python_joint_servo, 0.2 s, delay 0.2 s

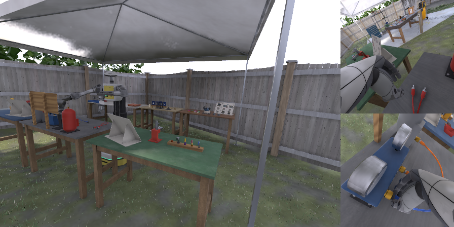R joints 54 44 -53 59 -123 84 -64, 704 -307 70, 7 40 -91, -2 -91 -41, 12, tips 16 34 134, 24 62 135, 7 62 134, -12 46 60. L joints 62 64 -64 123 -133 104 -49, 537 269 223, 17 -10 -98, -50 -87 0, 28, tips 15 -29 134, 25 -73 135, 7 -73 135, -11 -43 71. Torso joints 834. Base. Camera 1854 1884 586, -90 -40 -19, -41 91 4
right.servo_j([0.944, 0.770, -0.925, 1.036, -2.154, 1.474, -1.123])
right.gripper.move(0.012)
right.move_thumb(0.016, 0.034, 0.134)
right.move_index(0.024, 0.062, 0.135)
right.move_middle(0.007, 0.062, 0.134)
right.move_ring(-0.012, 0.046, 0.060)
left.servo_j([1.087, 1.122, -1.124, 2.149, -2.322, 1.810, -0.856])
left.gripper.move(0.028)
left.move_thumb(0.015, -0.029, 0.134)
left.move_index(0.025, -0.073, 0.135)
left.move_middle(0.007, -0.073, 0.135)
left.move_ring(-0.011, -0.043, 0.071)
torso.move(0.834)
base.move(0.000, 0.000, 0.000)

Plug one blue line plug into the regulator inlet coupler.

right.servo_j([0.916, 0.780, -0.892, 1.085, -2.181, 1.489, -1.103])
right.gripper.move(0.000)
right.move_thumb(0.019, 0.061, 0.123)
right.move_index(0.023, 0.050, 0.130)
right.move_middle(0.006, 0.051, 0.129)
left.servo_j([1.085, 1.124, -1.124, 2.156, -2.324, 1.812, -0.851])
left.move_thumb(0.015, -0.028, 0.134)
left.move_index(0.026, -0.074, 0.136)
torso.move(0.835)
base.move(0.001, 0.000, 0.001)
